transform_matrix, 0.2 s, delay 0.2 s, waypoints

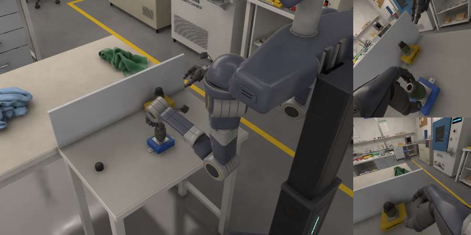R 604 -105 174, 42 58 -70, 81 -59 0, 29, tips 15 16 124, 15 77 125, 7 44 74, -10 40 66, -22 39 59. L 495 130 86, 0 0 -100, -88 48 0, 53, tips 15 -13 124, 24 -80 125, 7 -81 126, -10 -40 66, -22 -39 60. Base. Camera -431 804 1119, 59 -49 -64, -64 -77 0
right matrix: 0.409 0.809 0.422 0.604 0.563 -0.587 0.582 -0.105 0.718 0.000 -0.696 0.174; gripper: 0.029; thumb: 0.015 0.016 0.124; index: 0.015 0.077 0.125; middle: 0.007 0.044 0.074; ring: -0.010 0.040 0.066; little: -0.022 0.039 0.059
left matrix: -0.484 -0.875 -0.004 0.495 -0.875 0.484 0.002 0.130 0.000 0.004 -1.000 0.086; gripper: 0.053; thumb: 0.015 -0.013 0.124; index: 0.024 -0.080 0.125; middle: 0.007 -0.081 0.126; ring: -0.010 -0.040 0.066; little: -0.022 -0.039 0.060
base: 0.000 0.000 0.000

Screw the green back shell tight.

right matrix: 0.400 0.818 0.413 0.604 0.569 -0.575 0.588 -0.105 0.719 0.000 -0.695 0.174; ring: -0.010 0.039 0.065; little: -0.021 0.039 0.058
left matrix: 0.254 -0.967 -0.004 0.496 -0.967 -0.254 0.000 0.129 -0.001 0.004 -1.000 0.086; gripper: 0.054; thumb: 0.015 -0.012 0.124; index: 0.024 -0.081 0.125; little: -0.021 -0.039 0.060
